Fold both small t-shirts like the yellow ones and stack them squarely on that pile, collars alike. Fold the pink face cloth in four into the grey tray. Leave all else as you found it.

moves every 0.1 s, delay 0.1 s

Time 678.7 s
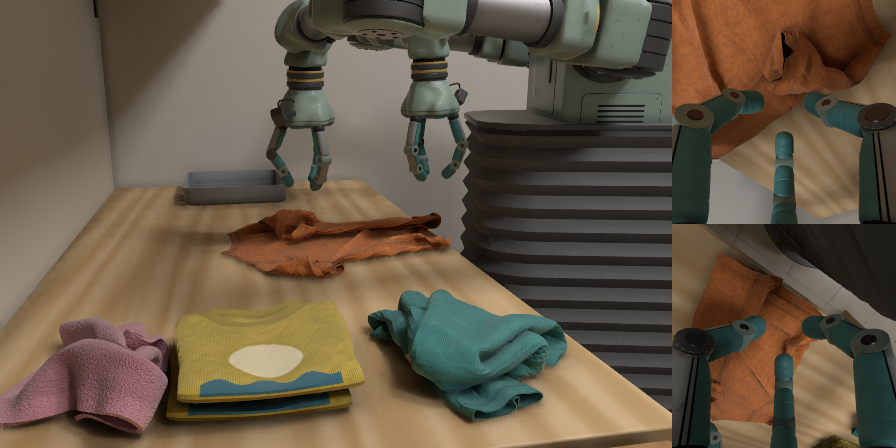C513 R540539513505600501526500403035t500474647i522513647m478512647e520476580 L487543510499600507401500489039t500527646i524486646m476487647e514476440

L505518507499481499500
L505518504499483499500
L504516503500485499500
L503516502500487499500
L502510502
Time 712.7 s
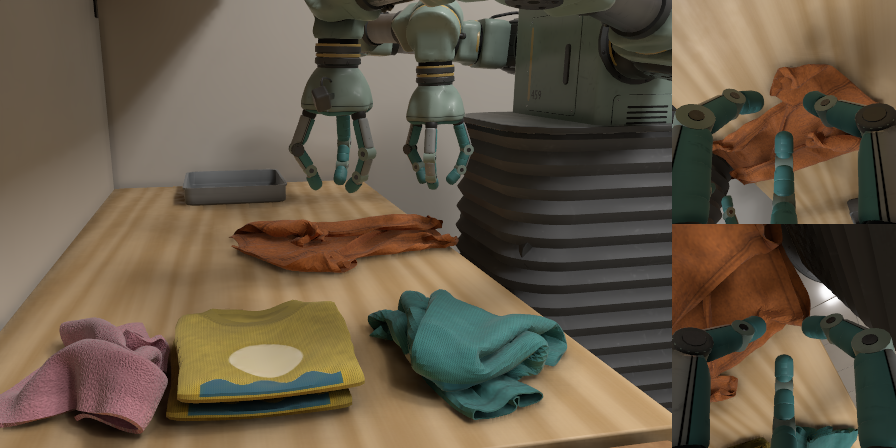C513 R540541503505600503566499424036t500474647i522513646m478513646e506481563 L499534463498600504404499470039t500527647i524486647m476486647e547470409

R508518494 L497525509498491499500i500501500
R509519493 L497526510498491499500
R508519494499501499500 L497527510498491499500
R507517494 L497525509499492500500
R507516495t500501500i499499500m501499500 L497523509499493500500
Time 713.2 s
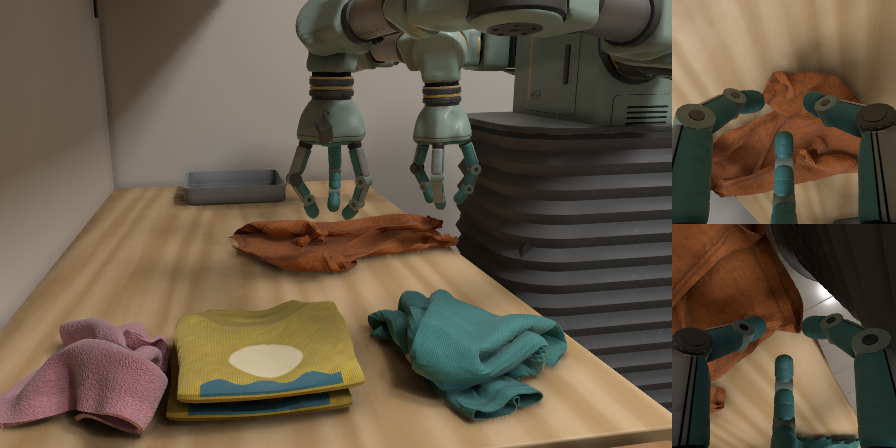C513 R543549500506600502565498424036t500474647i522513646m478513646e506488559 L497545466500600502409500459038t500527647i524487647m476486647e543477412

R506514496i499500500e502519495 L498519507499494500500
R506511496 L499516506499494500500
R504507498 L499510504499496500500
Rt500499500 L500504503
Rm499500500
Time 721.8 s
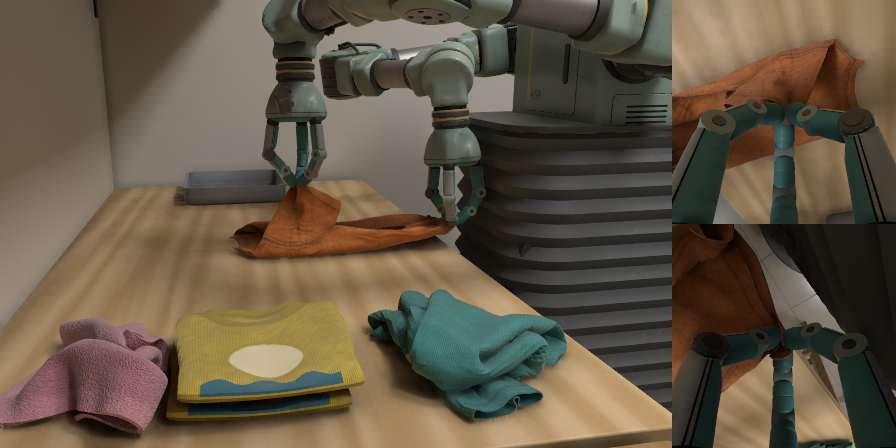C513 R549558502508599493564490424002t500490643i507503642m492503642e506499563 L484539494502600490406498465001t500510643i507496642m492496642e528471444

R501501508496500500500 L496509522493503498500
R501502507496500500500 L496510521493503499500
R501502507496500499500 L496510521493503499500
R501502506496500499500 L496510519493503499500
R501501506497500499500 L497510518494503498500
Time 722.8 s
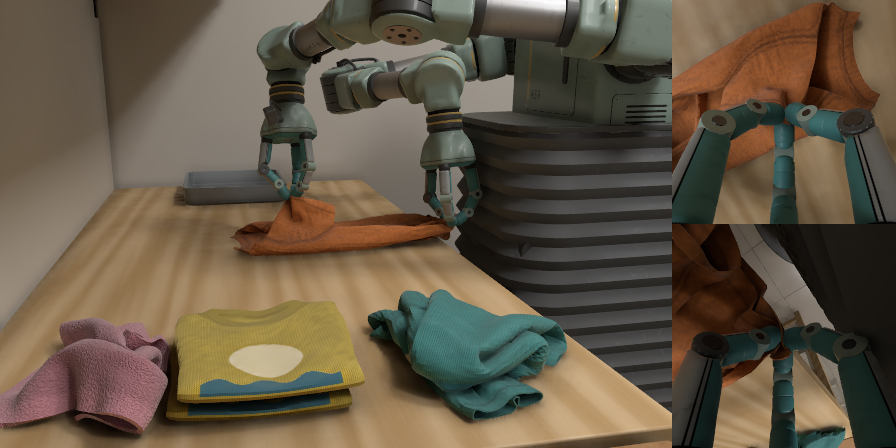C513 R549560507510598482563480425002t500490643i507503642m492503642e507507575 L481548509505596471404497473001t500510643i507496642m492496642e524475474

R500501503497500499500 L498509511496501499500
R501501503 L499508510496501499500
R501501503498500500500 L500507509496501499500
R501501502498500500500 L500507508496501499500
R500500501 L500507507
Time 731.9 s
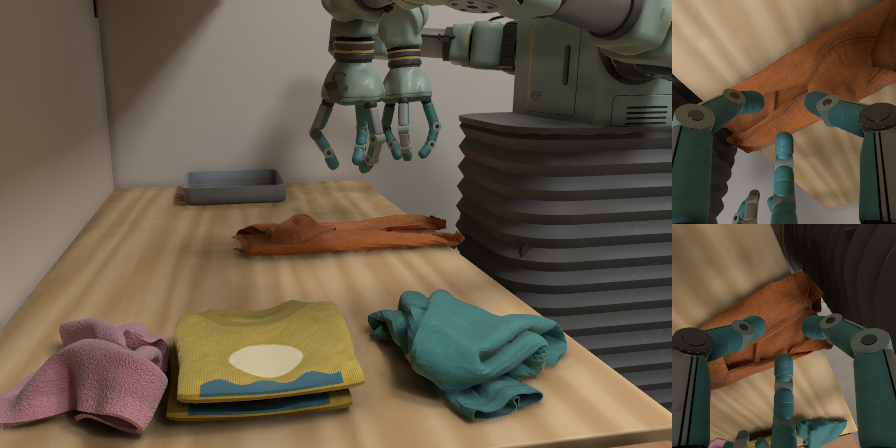C513 R533534534507599492570490430035t500474647i522513647m478513647e510481606 L505532491499600509401500483040t500528646i524486647m476486647e537470423

hold
hold
hold
L500499501
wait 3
L496501505500503500500t500501500i501499500m499499500
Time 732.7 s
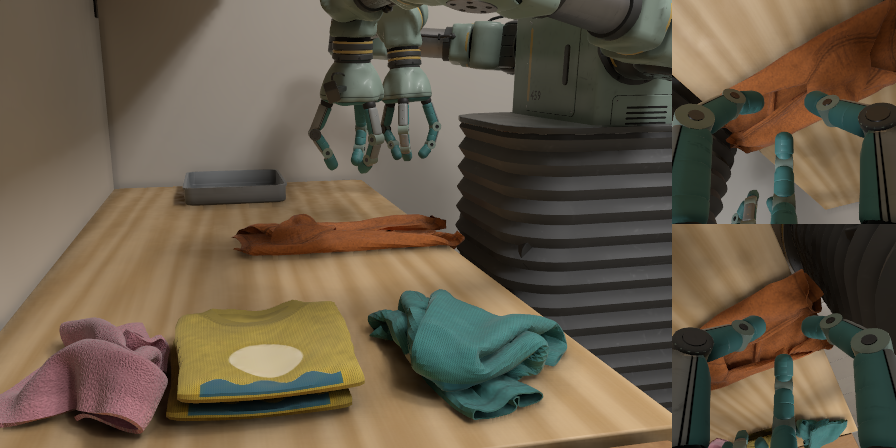C513 R533534534507599492570490429035t500474647i522513647m478513647e510481606 L505532491499600509401501483040t500528646i524486647m476486647e537470423

L490502510499505500500t500502500i502499500m498499500
L484505515498508500500
L481508518497509501500t500503500i503499500m498498500
L480512520497511501500t500502500
L479516521497513501500t500503500i503498500m497498500
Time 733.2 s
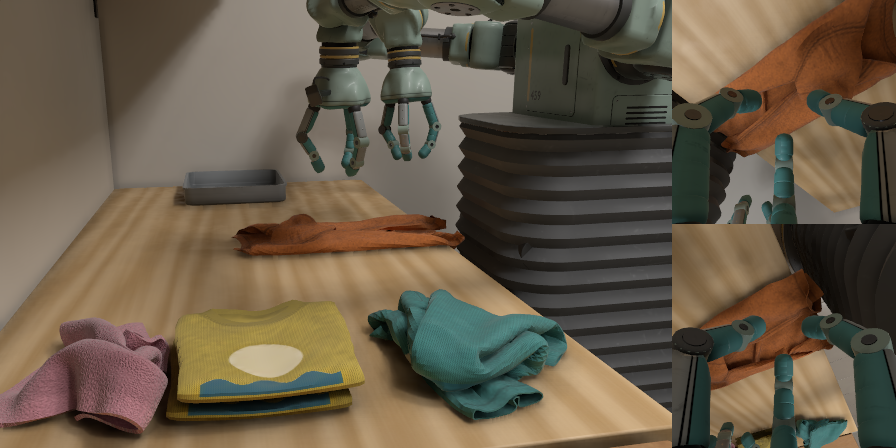C513 R533534534507599492570490429035t500474647i522513647m478513647e510481606 L499535497500600506400500494046t500531646i527485647m473484647e533470432

L479520520497514501500
L480523519497515501500t500502500i502499500
L482525517497514501500
L484526515498513501500
L487527512498511500500
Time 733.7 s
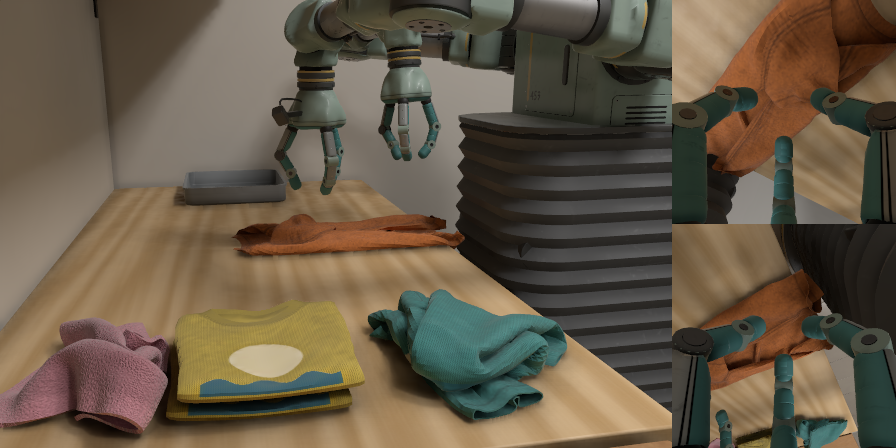C513 R533534534507599492570490429035t500474647i522513647m478513647e510481606 L491543504500600502401500512051t500534646i529483647m471483647e528474443

L489527510499510500500
L492525507499508500500
L494523505499507501500
L497515503
hold
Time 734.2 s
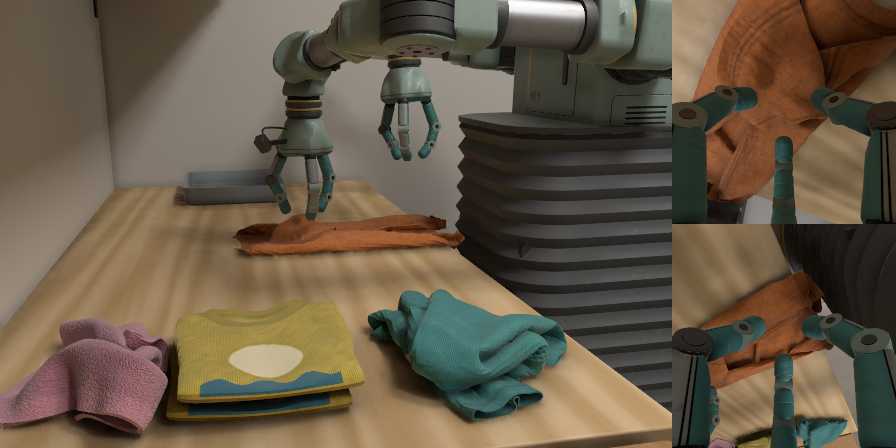C513 R533534534507599492570490430035t500474647i522513647m478513647e510481606 L486555508500600500403500525051t500534646i529483647m471483647e525480451

L501501500
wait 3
L501499499
L501501499
L501503499
L501505499
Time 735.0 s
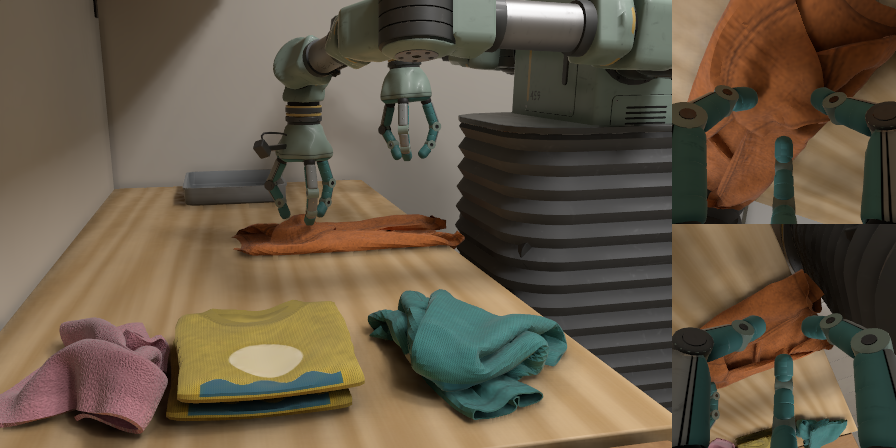C513 R533534534507599492570490429035t500474647i522513647m478513647e510481606 L486556509500600500403500526051t500534646i529483647m471483647e525482451

L501506500
L501507500
L501507500
L501506499
L501506499
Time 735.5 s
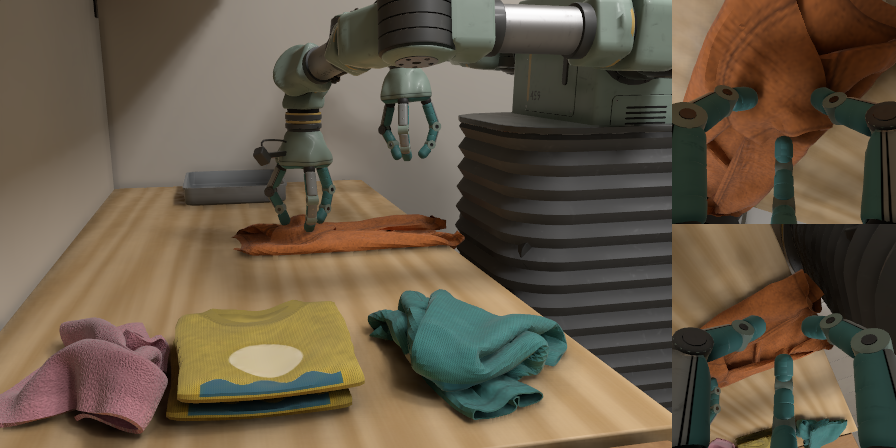C513 R533534534507599492570490429035t500474647i522513647m478513647e510481606 L486559509500600500403500526051t500534646i529483647m471483647e525484452

L502505499501500500500
L502506499
L501506499
L501506499
L501506499
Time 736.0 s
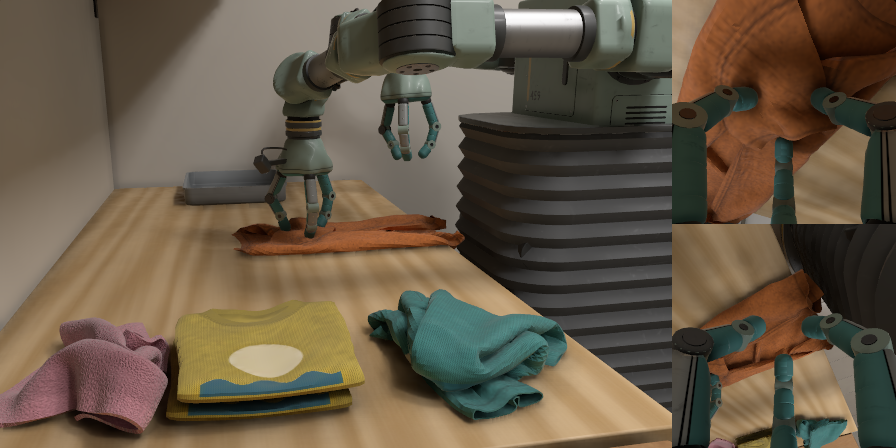C513 R533534534507599492570490429035t500474647i522513647m478513647e510481606 L486562508500600500403500526051t500534646i529483647m471483647e525486451

L502506500i500499500
hold
hold
hold
L501502499
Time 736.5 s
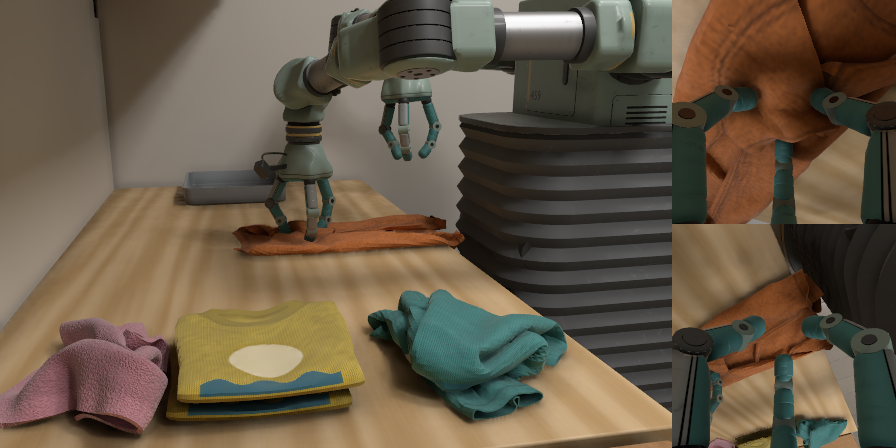C513 R533534534507599492570490429035t500474647i522513647m478513647e510481606 L486564508500600500403499526051t500534646i529484646m471483647e525487452

Li501499500
hold
L502503500t500501501
L500503499i501499501
L497502499
L494502498
L491503497t500502501
L488503497t500503501
L487503496
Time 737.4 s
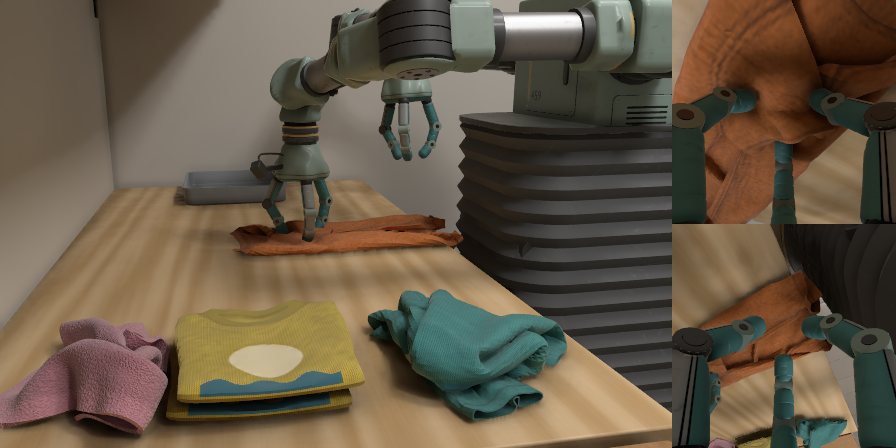C513 R533534534507599492570490429035t500474647i522513647m478513647e510481606 L484564508500600500403500526051t500532646i529482646m471483647e525488453

L486503496m499500499
L486503496t500504500i502502501
L488503496i503502501
L490503497t500505501
L493502497m500500501
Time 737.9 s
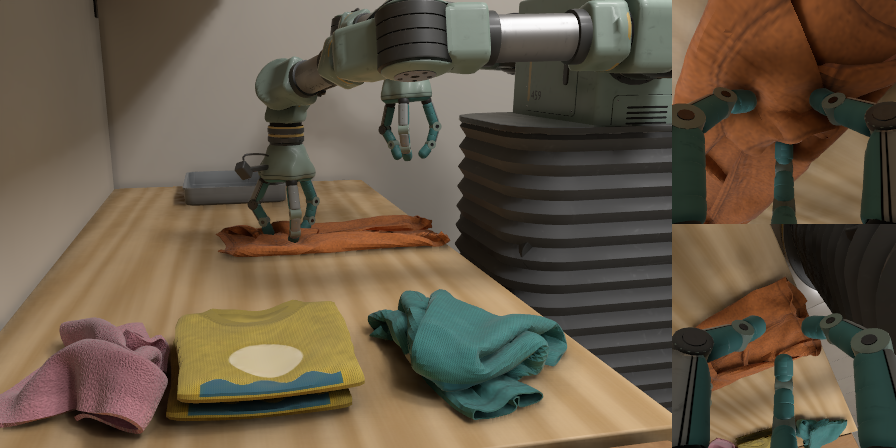C513 R533534534507599492570490429035t500474647i522513647m478513647e510481606 L478564507500600500403500526051t500533646i528482646m470483646e524488456

Lt500502501i501502501
Lt500496499i495505499m506503499
L500503499t500491498i490507497m511506497
Lm509505497
Lt500496499i495503499m504502499
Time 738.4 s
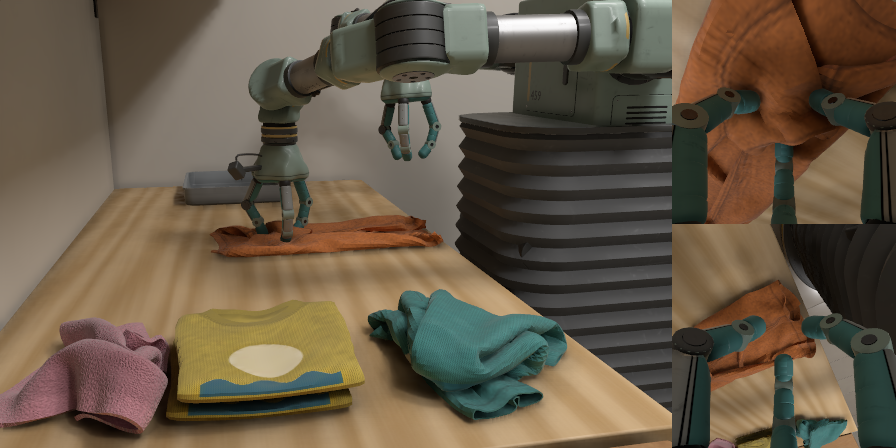C513 R533534534507599492570490429035t500474647i522513647m478513647e510481606 L476564507500600500403499526043t500531646i525485645m474485646e524489457

Lt500498501i499501501
Lt500500501i501500501m499499501
Li501500501m499499501
L503501499i502500501m498499501
L503497499500501499500i502499501
L503493499t500500501
L503488499t500502501i503498501m498499501
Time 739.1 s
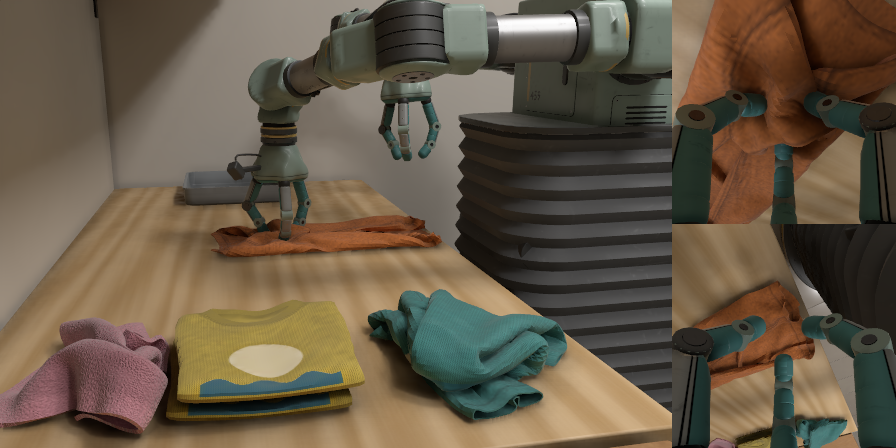C513 R533534534507599492570490429035t500474647i522513647m478513647e510481606 L476564507499600500404499526037t500528646i521487645m477486645e524488457

L503485499500500499500t500504501i505497501m496498501
L503483499t500505500i506497501m495497501
L503483499
L504483499
L505483498t500499500i501500500m499500500
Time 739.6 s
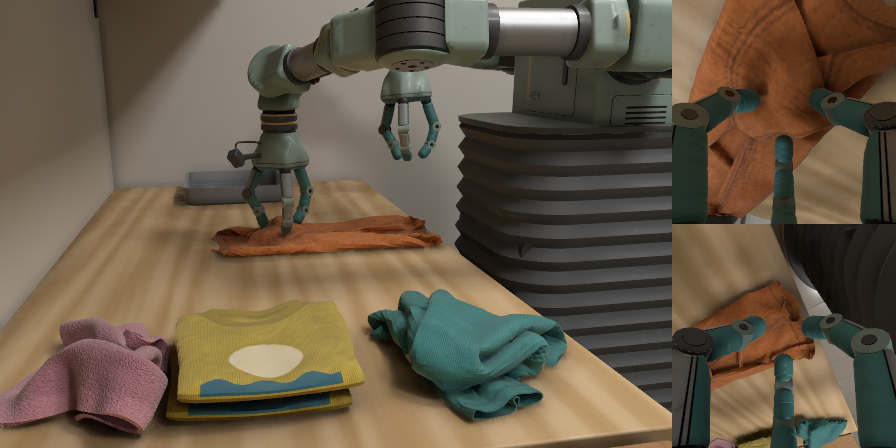C513 R533534534507599492570490429035t500474647i522513647m478513647e510481606 L477558506501600500404500526049t500533646i528484646m472484647e524485456

R501500499 L507483497500502500500t500499500m501500500
R501500499500501500500 L510483495501504500500t500501500m501500500
R500502499 L517482492502506501500t500496499i494503498m506503498
R499504499500502501500t500501500 L523480489503507501500t500498500i498501500m502501500
R499506499500502501500 L532480487503507501500t500493498i492505497m508505497
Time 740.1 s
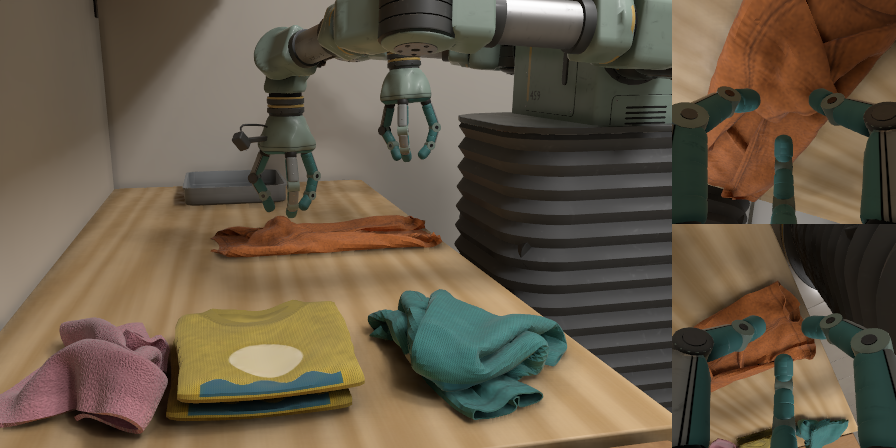C513 R533535534507599492569489429035t500474647i522513647m478513647e510481606 L482551504500600502405499532043t500530646i525486646m475485646e526479449

R498508498499502501500 L537480485503508500500t500499501i500500501m500500501
R498509499499502501500e500516503 L543481485503508500500t500495499i494503498m506504498
R497510499 L545483485503508500500t500501501i502498502m498499502
R498510499500502501500 L546486487503508501500t500496499i496502499m504503499
R498510499500502500500 L545490490503508501500t500501500i502499501m498499501
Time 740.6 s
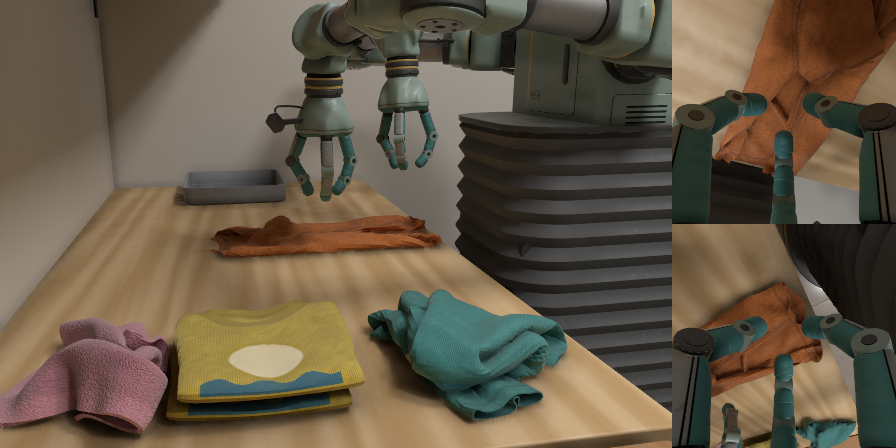C513 R532539534505599491568490427035t500475647i522513647m478513647e510485606 L496544499499600506409497541036t500527646i522487645m478487646e530474436

R499510499500502500500 L542494494503509501500t500501501i502499501m498499501
R499509499499502501500 L539496497502509500500i501499501m499499501
R499508499 L536499499501509500500i501500501m499499501
R500507499499501501500 L534501500501509500500
R500506499499501501500 L533503501501509501500t500499500
